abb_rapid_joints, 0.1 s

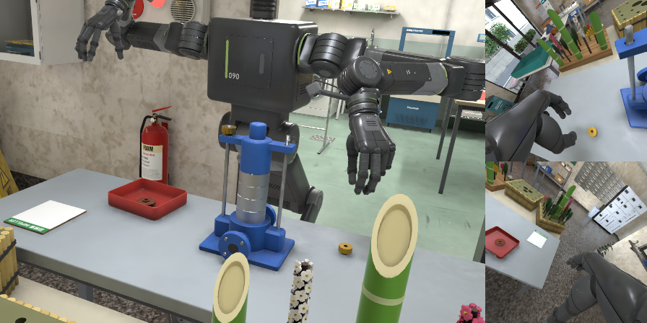R joints 114 96 -71 140 -86 91 -136, 290 -339 324, 0 0 -100, 100 0 0, 96, tips 15 -12 123, 21 106 124, 4 106 125, -13 107 122, -28 104 102. L joints 127 95 -128 134 49 -83 82, 356 424 158, 0 0 -100, -78 -63 0, 33, tips 15 -23 124, 23 -70 125, 6 -71 125, -10 -40 66, -21 -39 59. Torso joints 275. Base. Camera 1184 612 455, -83 -45 -31, -50 86 7
T_ROB_R: MoveAbsJ [114.5,96.2,-70.8,140.2,-86.1,91.1,-135.8], vmax, fine, tool0;
T_ROB_R: g_MoveTo 96.0;
T_ROB_R: Set_thumb [15.0,-12.1,123.1];
T_ROB_R: Set_index [21.1,105.6,124.2];
T_ROB_R: Set_middle [4.0,106.3,125.3];
T_ROB_R: Set_ring [-12.5,106.7,121.6];
T_ROB_R: Set_little [-28.1,104.4,102.2];
T_ROB_L: MoveAbsJ [127.3,94.5,-127.5,134.1,49.3,-83.3,81.9], vmax, fine, tool0;
T_ROB_L: g_MoveTo 32.7;
T_ROB_L: Set_thumb [14.9,-22.7,123.9];
T_ROB_L: Set_index [23.5,-70.2,125.0];
T_ROB_L: Set_middle [6.0,-70.5,125.5];
T_ROB_L: Set_ring [-9.7,-40.0,66.0];
T_ROB_L: Set_little [-21.1,-39.2,59.4];
Set_torso [275.5];
Set_base [0.0,0.0,0.0];

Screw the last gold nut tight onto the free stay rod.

T_ROB_R: MoveAbsJ [114.6,96.3,-70.7,140.3,-86.0,91.1,-135.8], vmax, fine, tool0;
T_ROB_R: Set_thumb [14.9,-12.0,123.1];
T_ROB_L: MoveAbsJ [119.1,89.9,-133.3,132.0,40.3,-78.4,95.7], vmax, fine, tool0;
T_ROB_L: Set_thumb [14.6,-22.0,123.6];
T_ROB_L: Set_index [23.4,-70.3,125.5];
T_ROB_L: Set_middle [6.0,-70.4,125.4];
T_ROB_L: Set_ring [-9.8,-40.2,65.9];
T_ROB_L: Set_little [-21.3,-39.3,58.9];
